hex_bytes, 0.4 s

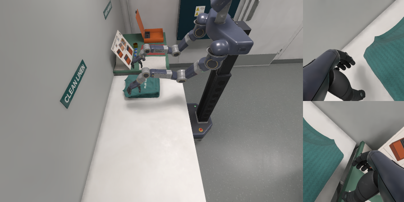R -193 895 1182, -1 100 9, -100 -1 0, 69, tips 15 5 124, 21 88 125, 4 89 125, -13 89 121, -27 90 109. L -192 895 829, 0 100 -9, 100 0 1, 68, tips 15 -6 125, 21 -89 125, 4 -88 125, -12 -89 122, -27 -90 109. Base. Camera 1030, -4 78 62, 100 5 0

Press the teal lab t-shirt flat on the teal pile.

8229819E07E271A8674E980180C8007FF7F08008007ED8008017F180080080080081967C9E482771878451B80280C7FF80180F7FE80180D80080180F8007FF80C802800800800
